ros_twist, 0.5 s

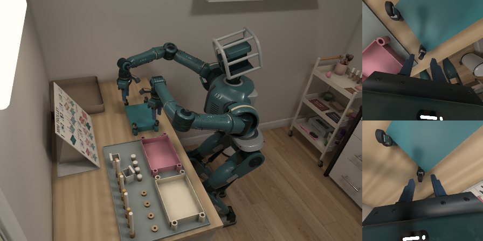R 583 -236 107, 1 0 -100, 36 93 0, 42. L 425 -23 113, 0 -1 -100, -63 -78 0, 42. Base. Camera 589 1209 1049, -19 -77 -61, -98 19 7

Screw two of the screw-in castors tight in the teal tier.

right_twist: {linear: {x: 0.000, y: 0.000, z: 0.000}, angular: {x: 0.00, y: 0.00, z: 0.00}}
right_gripper: {position: 0.042}
left_twist: {linear: {x: 0.001, y: 0.000, z: -0.015}, angular: {x: 0.00, y: -0.01, z: 0.07}}
left_gripper: {position: 0.042}
cmd_vel: {linear: {x: 0.000, y: 0.000}, angular: {z: 0.000}}
